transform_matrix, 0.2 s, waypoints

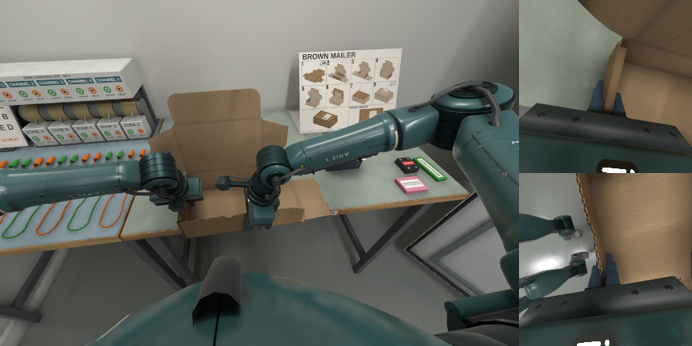R 370 -23 876, 1 26 -97, 100 1 1, 4. L 467 137 873, 36 1 -93, 1 -100 -1, 9. Base. Head -8 46. Camera 108 -12 1332, 69 -10 -71, -15 -99 0
right matrix: -0.012 1.000 0.012 0.370 0.966 0.008 0.257 -0.023 0.257 0.014 -0.966 0.876; gripper: 0.004
left matrix: 0.933 0.012 0.360 0.467 0.008 -1.000 0.012 0.137 0.360 -0.008 -0.933 0.873; gripper: 0.009
base: 0.000 0.000 0.000
head: -0.148 0.798

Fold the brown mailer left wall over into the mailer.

right matrix: -0.001 1.000 0.006 0.370 0.966 -0.001 0.259 -0.024 0.259 0.006 -0.966 0.894; gripper: 0.013
left matrix: 0.926 0.020 0.378 0.470 0.013 -1.000 0.021 0.139 0.378 -0.014 -0.926 0.873; gripper: 0.000
